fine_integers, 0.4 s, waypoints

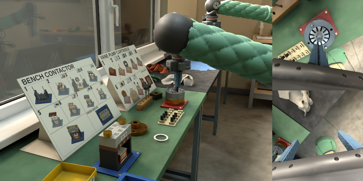R 756 -248 280, 0 1 -100, -32 -95 0, 110. L 716 155 118, 0 0 -100, -46 -89 0, 3. Camera 51 1210 474, 63 -71 -30, -75 -66 -1
75611,-24818,28047,-30936,5152,56,11000,71558,15473,11782,30517,-7384,-39,276

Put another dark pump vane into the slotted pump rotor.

75612,-24819,28045,-30944,5143,62,11000,71507,15488,10893,30523,-7376,-45,0
